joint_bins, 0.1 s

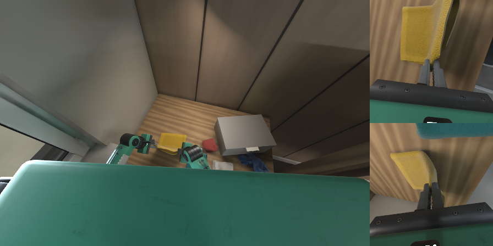R joints -13 -2 -34 107 -3 -70 125, 380 43 939, 34 33 -88, -94 13 -31, 4. L joints -13 22 -10 112 37 -73 -87, 412 216 939, 25 -39 -89, -94 13 -32, 7. Torso joints 926. Base. Head 3 58. Camera 120 5 1703, 53 3 -85, 5 -100 0

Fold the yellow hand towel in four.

128 128 128 128 128 128 128 0 128 128 128 128 128 128 128 15 128 128 128 128 128 128
